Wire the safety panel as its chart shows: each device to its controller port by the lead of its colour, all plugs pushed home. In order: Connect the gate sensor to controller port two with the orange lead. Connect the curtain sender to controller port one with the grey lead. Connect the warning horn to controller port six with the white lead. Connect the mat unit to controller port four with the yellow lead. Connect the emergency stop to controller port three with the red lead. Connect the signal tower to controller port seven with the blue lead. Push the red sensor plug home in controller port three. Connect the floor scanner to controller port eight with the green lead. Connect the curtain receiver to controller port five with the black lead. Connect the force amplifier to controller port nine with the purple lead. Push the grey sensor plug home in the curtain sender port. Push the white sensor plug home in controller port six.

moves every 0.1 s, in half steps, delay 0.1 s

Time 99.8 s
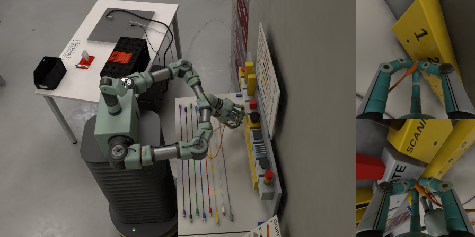C552 R541880545579561502439579499015t500489643i516508645m485508645e481852475 L540921564579561502561421502014t500511642i515493645m484492645e464862622

R474506500500500474500 L476508496500500474500
R478508500501500474500 L480508496501500474500
R482508498501500474500 L482508496501502474500t500502501m500499500
R480508500501500474500t500493504i501502502m499501502 L482506496501502472500t500508505i502498502m499498502e486538500
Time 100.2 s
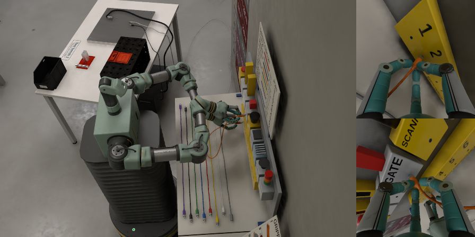C552 R537882545588548502452588499015t500489643i516508645m485508645e481857474 L536923564588548502548412502014t500512642i515493645m485493645e460870623

R484508498501500474500t500495503i499500500m501500500 L486506498501500472500t500506504i499499501m501499501
R488506498501500474500t500500501i495498498m505498498 L490504498501500474500t500506503i502498501m498498501
R494502498500500480500t500498501i500500501m500500501 L494502498500500480500t500498499i496502498m505502498
Lt500501501i501499501m500500501
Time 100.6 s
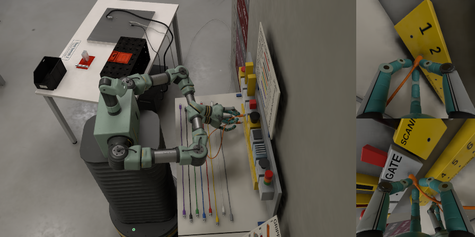C552 R536883545594534502466594499015t500485646i513508645m487508645e480862473 L535923563594534502534406501019t500518646i515491646m485491646e458876623

Ri502501502 L498498498t500497499i496502499m504502498
Rt500500501i499500500m501500500 Lt500502501i502499501m499499501
Rt500504500i495497500m505497500 Lt500496501i497501501m503502501
Rt500505500 Lt500497501i498501501
Rt500506500i496497500m505497500 Lt500496500m503502500
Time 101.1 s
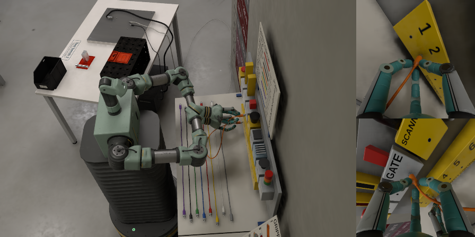C552 R536883545595533502467595499015t500484647i513508647m487508647e480862473 L535924563595532502532405501015t500516647i514492646m487492647e458876623

Rt500502499i498499499m502499499 Lt500495500i496503500m504502500
Rt500506496i492495495m507496495 Lt500496498i495503497m505503497
R498498498t500509496i489493494m510494495 Lt500495497i494504496m507504496
Rt500509496i489493494m509495495 Lt500494497i492504496m507504496
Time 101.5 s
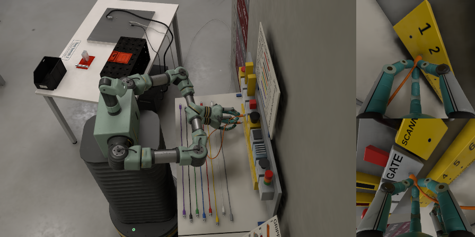C552 R536883545595533502467595499006t500488646i510506646m492505645e480862473 L535923563595532502532405501006t500512646i511494646m492495646e458876623

Rt500508497i489493494m509495495 Lt500494498i493504497
R500494498t500508496i488493493m510494494 L500494498i492504496m507504497
R504490496t500508496i487493492m511494493 L502490500t500495498i491505495m509504496
R508488496i486492491m512494492 L508488500t500494497i490505494m510505494
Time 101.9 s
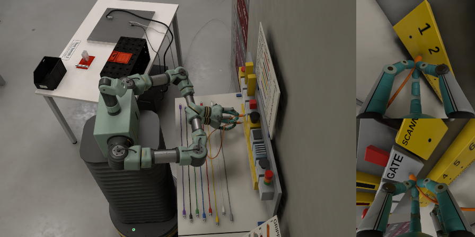C552 R536882545595532502468595499003t500491645i510505646m492504645e480861473 L535923563595532502532405501003t500509645i510495646m492496646e458876623

R514492494t500509496i485491491m513493492 L514490500t500494497i489506494m510506494
R520496494t500509495i484491490m514493491 L520496500t500493496i488506493m511506493
R524500492t500510495i483490490m515492491 L524498500t500492496i487507492m512506492
R526500495i482490489m516492490 L524500500i486508492m513507492
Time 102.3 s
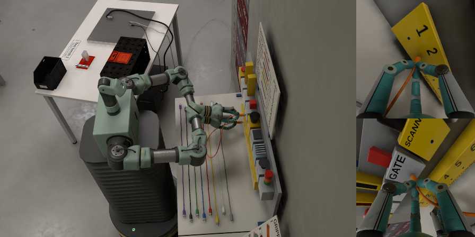C552 R536881545595532503468595499002t500492644i509505646m493504645e480860473 L536922564595532502532405501002t500508644i510495645m493496645e458875623

R524502494500502500500t500511494i481489488m517491489 L522500500t500491495i485508491m514508491
R514502494t500512493i480489486m518490488 L514500500i484509491m515508491
R502500496 L500498500t500490495i483510490m516509490
R500498496 L498498500t500489494i483510489m517510489
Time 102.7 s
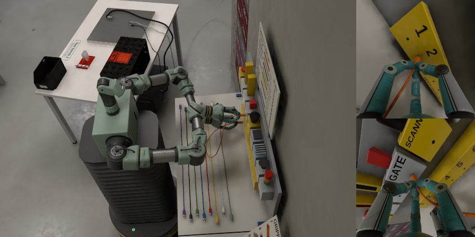C552 R537881545595532503468595499002t500493644i509506646m493504645e480860474 L537922563595532502532405501001t500507644i509495645m493496645e458875622

R500498496 Li482511488m518510488
Lt500487493i481511487m519510487
hold
Lt500488493i482510488m518509488
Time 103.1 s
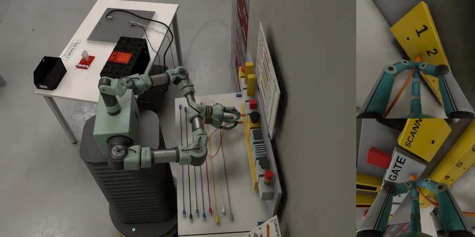C552 R537881545595532502468595499002t500492644i509505646m493503645e480860474 L537922563595532502532405501001t500508645i509495645m493497645e458876623

Ri479488486m519490487
Rt500509495i483491489m515492490 Lt500492495i486508491m514507491
Rt500498499i495497496m503499497 Lt500502499i497501497m502500497
Rt500488502i507504500m491506501 Lt500512501i507495500m491494501
Rt500486502i510506501m488508502 L500496498t500514502i510493501m488492502
R502496496t500485504i511507502m487509503 Lt500515503i511493502m488491503
Rt500493501i506504501m493504501 Lt500506501i506496501m494496501
